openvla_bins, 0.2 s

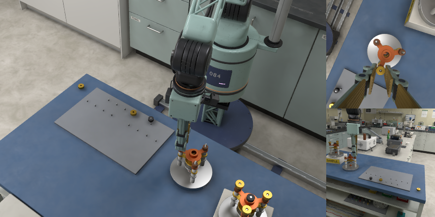R 61 103 1184, -4 69 73, -26 70 -67, 23. Base. Camera 1939, 4 -69 -73

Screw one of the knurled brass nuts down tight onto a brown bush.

128 128 128 126 171 173 0 128 128 128
